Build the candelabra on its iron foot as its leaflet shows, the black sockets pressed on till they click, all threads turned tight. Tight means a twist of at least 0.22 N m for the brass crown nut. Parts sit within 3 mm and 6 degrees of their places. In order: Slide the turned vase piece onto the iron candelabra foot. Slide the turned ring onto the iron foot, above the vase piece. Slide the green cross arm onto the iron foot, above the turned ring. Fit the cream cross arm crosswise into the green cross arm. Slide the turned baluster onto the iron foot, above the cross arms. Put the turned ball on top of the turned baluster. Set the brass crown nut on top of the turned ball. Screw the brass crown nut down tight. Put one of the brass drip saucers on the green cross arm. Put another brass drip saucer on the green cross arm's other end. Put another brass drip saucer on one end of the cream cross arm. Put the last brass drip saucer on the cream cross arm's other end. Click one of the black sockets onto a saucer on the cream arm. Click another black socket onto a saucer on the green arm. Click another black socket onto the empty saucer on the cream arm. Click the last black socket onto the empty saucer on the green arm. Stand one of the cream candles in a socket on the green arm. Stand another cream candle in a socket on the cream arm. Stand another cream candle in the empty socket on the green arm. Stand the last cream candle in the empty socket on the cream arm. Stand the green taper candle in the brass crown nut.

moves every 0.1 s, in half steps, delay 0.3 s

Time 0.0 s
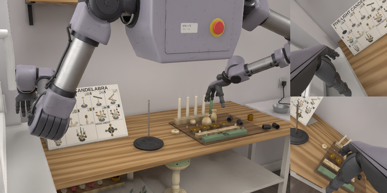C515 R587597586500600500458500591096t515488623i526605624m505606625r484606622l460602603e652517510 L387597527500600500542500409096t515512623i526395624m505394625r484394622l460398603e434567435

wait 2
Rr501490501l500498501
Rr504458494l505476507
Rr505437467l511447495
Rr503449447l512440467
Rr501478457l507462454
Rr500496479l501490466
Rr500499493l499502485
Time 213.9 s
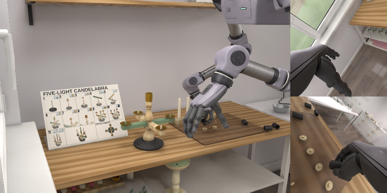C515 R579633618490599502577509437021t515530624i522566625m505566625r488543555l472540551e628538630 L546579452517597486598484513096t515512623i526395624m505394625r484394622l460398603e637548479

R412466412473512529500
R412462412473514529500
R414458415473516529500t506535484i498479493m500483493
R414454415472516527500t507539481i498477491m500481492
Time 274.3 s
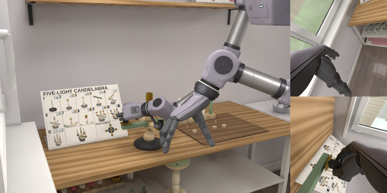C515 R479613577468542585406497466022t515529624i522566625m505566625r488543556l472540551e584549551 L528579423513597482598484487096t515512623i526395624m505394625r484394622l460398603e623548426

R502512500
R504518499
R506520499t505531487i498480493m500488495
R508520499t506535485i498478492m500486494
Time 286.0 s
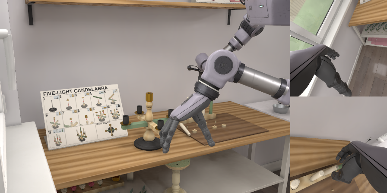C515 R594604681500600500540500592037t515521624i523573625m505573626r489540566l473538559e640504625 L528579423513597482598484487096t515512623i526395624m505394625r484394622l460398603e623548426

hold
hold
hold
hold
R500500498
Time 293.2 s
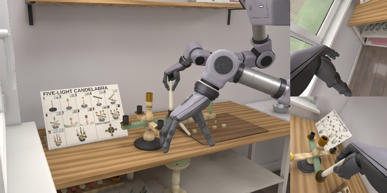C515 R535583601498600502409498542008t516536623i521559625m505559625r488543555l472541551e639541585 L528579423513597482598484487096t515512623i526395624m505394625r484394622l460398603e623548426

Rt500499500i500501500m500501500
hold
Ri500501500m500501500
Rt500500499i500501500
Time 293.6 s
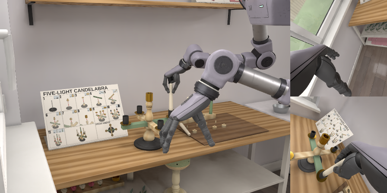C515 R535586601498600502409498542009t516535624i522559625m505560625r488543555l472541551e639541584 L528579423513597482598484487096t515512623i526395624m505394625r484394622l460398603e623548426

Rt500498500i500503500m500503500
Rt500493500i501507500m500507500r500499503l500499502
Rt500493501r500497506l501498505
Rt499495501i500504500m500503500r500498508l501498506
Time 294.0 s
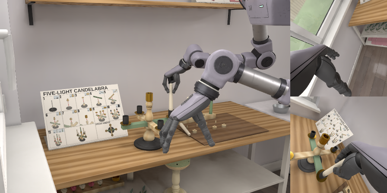C515 R535586601498600502409498542013t516533623i522561625m505562625r488543555l472541551e639541584 L528579423513597482598484487096t515512623i526395624m505394625r484394622l460398603e623548426

R500498498m500501500r500499506l500498505
R497480480t499498500i500502500m500501500r500500504l500499504
R496462462i500501500r500500503
R494450454t500495500i500504500m500504500
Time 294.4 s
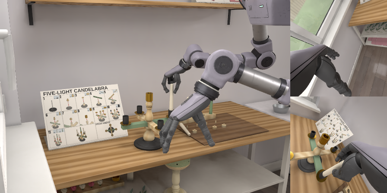C515 R535586601498600502409498542026t515527624i522568625m505568625r489540562l473538556e639541584 L528579423513597482598484487096t515512623i526395624m505394625r484394622l460398603e623548426

R496448462502502502500
R497452494505508503500
R503466530509514503500
R517482566513524496500
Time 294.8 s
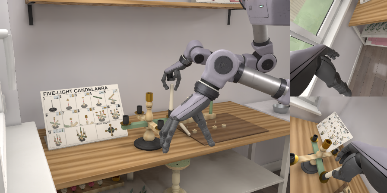C515 R534577594498600503410497543032t515523624i523570625m505570625r489540566l473538559e636546573 L528579423513597482598484487096t515512623i526395624m505394625r484394622l460398603e623548426

R533504584514532489500
R545530598512540486500
R553552605510544486500
R555562604506544489500
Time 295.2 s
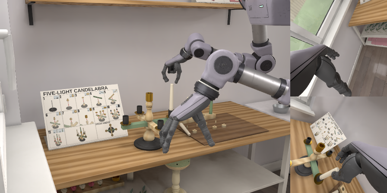C515 R536572602500600510416494554035t515521624i523572625m505572625r489540566l473538559e637543583 L528579423513597482598484487096t515512623i526395624m505394625r484394622l460398603e623548426

R554564602505544491500
R559564608503548495500
R563560605502550500500
R567554606501550504500
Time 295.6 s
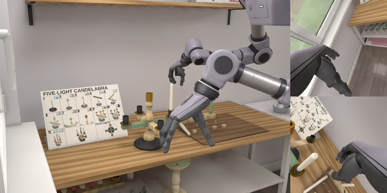C515 R548582624512598513437498577036t515521624i523572625m505572625r489540566l473538559e640533600 L528579423513597482598484487096t515512623i526395624m505394625r484394622l460398603e623548426

R567548606499552506500
R572544609500556510500
R573538605500556514500
R571530593499554516500
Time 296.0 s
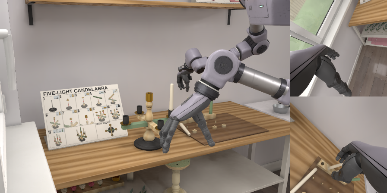C515 R561595647516598508469497595036t515521624i523572625m505572625r489540566l473538559e640523612 L528579423513597482598484487096t515512623i526395624m505394625r484394622l460398603e623548426

R563522584499550518500
R547514561500538514500
R531508537502526510500
R516504520501514506500
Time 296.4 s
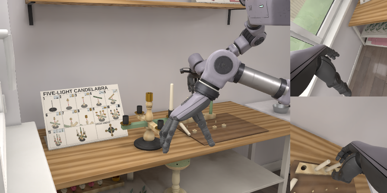C515 R576603668507600501510498600036t515521624i523572625m505572625r489540566l473538559e639514619 L528579423513597482598484487096t515512623i526395624m505394625r484394622l460398603e623548426

R505500507
hold
hold
R500524500
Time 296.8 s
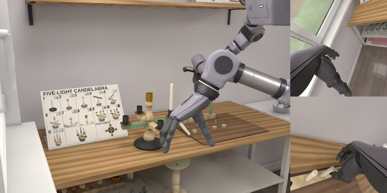C515 R582604676501600501526499597036t515521624i523572625m505572625r489540566l473538559e639512621 L528579423513597482598484487096t515512623i526395624m505394625r484394622l460398603e623548426

R500548500498500500500t500503500i500499500m500498500
R499564496t500506500i500496500m500495500
R500564498t500509500i499492500m500492500
R500556498t500511500i499490500m500490500
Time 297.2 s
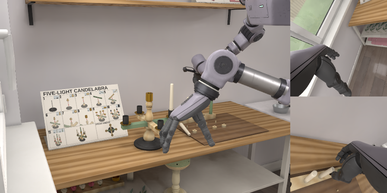C515 R582607676501600501526499597036t515521624i523572625m505572625r489540566l473538559e638518617 L528579424513597482598484487096t515512623i526395624m505394625r484394622l460398603e623548426

R500544498t500504500i499491500m500495500
R500524500t500504500i500496500m500495500
Rt500503499m500498499
Rt502516495i500494498m500492497r500500498l500500498
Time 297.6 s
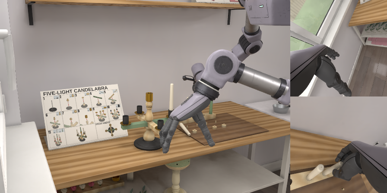C515 R582620675501600500526500597016t515532625i522563625m505563625r489540566l473538559e632529609 L528579423513597482598484487096t515512623i526395624m505394625r484394622l460398603e623548426

Rt503528488i499487495m500487494r500500497
Rt505537481i498481492m500481490l500500497
Ri498481491r500500497
Rt503529487i499484494m500484492r500500497l500500498
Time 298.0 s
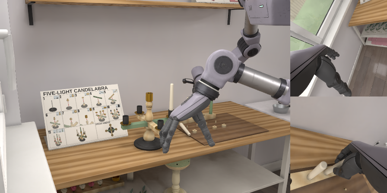C515 R582622675501600500526500597010t515535624i522560625m505560625r489540565l473538558e631530608 L528579423513597482598484487096t515512623i526395624m505394625r484394622l460398603e623548426

Rt503524489i499486494m500486493l500500498
Ri499487495r500500497l500500498
Rl500501498
hold
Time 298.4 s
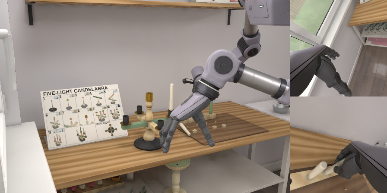C515 R582622675501600500526499597008t515537623i522559625m505560625r489540561l473538556e631530608 L528579423513597482598484487096t515512623i526395624m505394625r484394622l460398603e623548426

Rr500501497l500501498
hold
R500498502
Rr500501499l500501499
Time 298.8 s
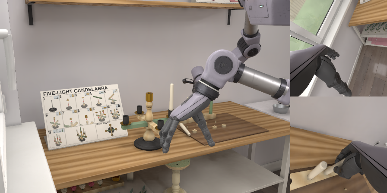C515 R582622675500600500526500597008t515536623i522559625m505560625r488541558l473539553e631530608 L528579423513597482598484487096t515512623i526395624m505394625r484394622l460398603e623548426

hold
hold
R500476500
R498452502
R495436505502498498500t503526488i499485494m500485492r500501500l500501499
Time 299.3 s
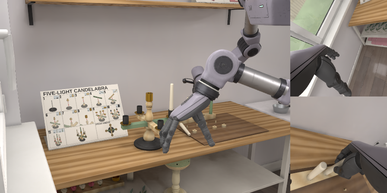C515 R582621676500600500526500597008t515536623i522559625m505560625r488542556l472540551e631530608 L528579423513597482598484487096t515512623i526395624m505394625r484394622l460398603e623548426

R483436505503492495500t504530485i499483493m500483491
R453438510509478492500t504533483i499482492m500481490
R423442513512464488500t505535481i498481491m500480489
R400450497510456488500t504528487i499484494m500483492
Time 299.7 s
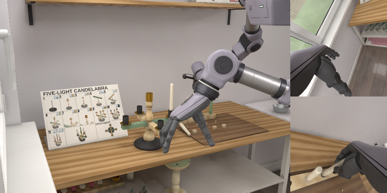C515 R581611676501600502525498597008t515537623i522559625m505560625r488543556l472540551e636521616 L528579423513597482598484487096t515512623i526395624m505394625r484394622l460398603e623548426

R392460476504456489500t503524490i499487495m500485493
R388468452496454490500
R389472434490454492500
R395474423487454494500
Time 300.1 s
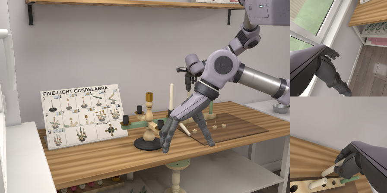C515 R564600677508599510498490599008t515537623i522559625m505560625r488543556l472541551e630523616 L528579423513597482598484487096t515512623i526395624m505394625r484394622l460398603e623548426

R396472416485454496500
R398468414486452498500t503527488i499486494
R402468415488450500500t504528487i499485494m500484492
R402464413490448502500t504532484i499483493m500482491
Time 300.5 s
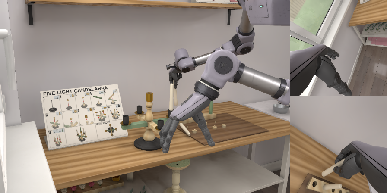C515 R541594662511599506464498593008t515536624i522559625m505560625r488543556l472541551e621530611 L528579423513597482598484487096t515512623i526395624m505394625r484394622l460398603e623548426

R404460413490448504500t505535481i498481491m500480489
R408456412493448507500t504532484i499483492m500482490
R412454412495446509500t505535482i498481492m500480489
R421456416497450509500
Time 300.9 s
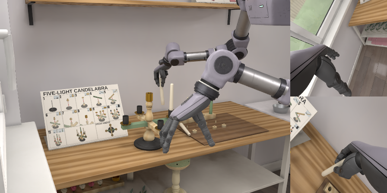C515 R520586644509600502433505574008t515537623i522559625m505560625r488543556l472541550e611536605 L528579423513597482598484487096t515512623i526395624m505394625r484394622l460398603e623548426

R428458425498452511500
R443470443501460508500t505532484i499483492m500481490
R463488462503470506500t504526488i499486494m500484492
R482512479503484504500t503525489m500485492
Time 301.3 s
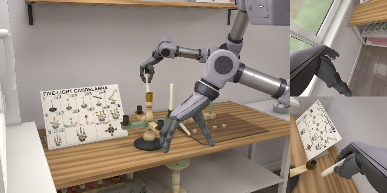C515 R501577626503600502410502544007t515537623i521559625m505560625r488543556l472541551e600541597 L528579423513597482598484487096t515512623i526395624m505394625r484394622l460398603e623548426

R494528491500494502500t503524490i499487495m500486493
R500524498
hold
hold
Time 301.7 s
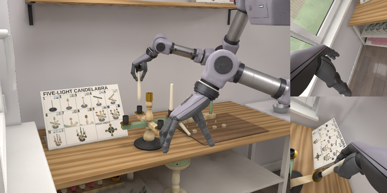C515 R494576618499600504404498526008t515536623i521559625m505560625r488543556l472541550e597543593 L528579423513597482598484487096t515512623i526395624m505394625r484394622l460398603e623548426

R500500500
hold
hold
R502502498
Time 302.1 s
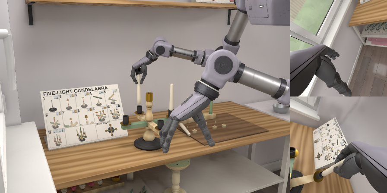C515 R494578618498600503403498526008t515536624i521559625m505560625r488543556l472541550e597543593 L528579423513597482598484487096t515512623i526395624m505394625r484394622l460398603e623548426

R503504495
R503506495
R501506496
R500508498
R500510500
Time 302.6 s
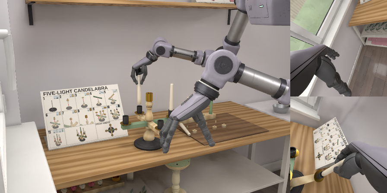C515 R495579618498600503403498526008t515536624i521559625m505560625r488543556l472541550e597543592 L528579423513597482598484487096t515512623i526395624m505394625r484394622l460398603e623548426

R500512500
R500512500
R500512500
R500510500
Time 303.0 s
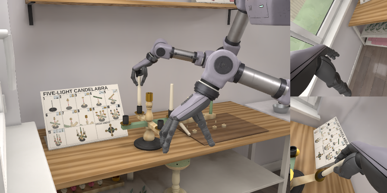C515 R495581617498600503403498526008t515536624i521559625m505560625r488543556l472541550e597544591 L528579423513597482598484487096t515512623i526395624m505394625r484394622l460398603e623548426

R500506500
hold
hold
hold
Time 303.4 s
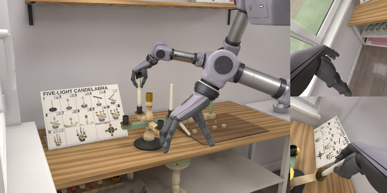C515 R495583617499600503403498526008t515536624i521559625m505560625r488543556l472541551e597544591 L528579423513597482598484487096t515512623i526395624m505394625r484394622l460398603e623548426

R500508500
R500516500
R500518500
R500514500t502519493i499490496m500489495
Rt501507498i500497499m500496498
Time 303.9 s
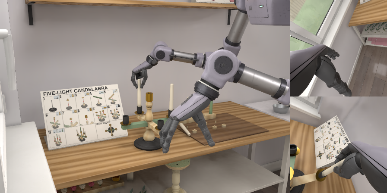C515 R495584617498600503403498526008t515536624i521559625m505560625r488543556l472541550e597544590 L528579423513597482598484487096t515512623i526395624m505394625r484394622l460398603e623548426

R500502500t500499500i500501500m500501500
hold
Ri500501500m500501500
Rt500500499
Rt500498500i500503500m500503500
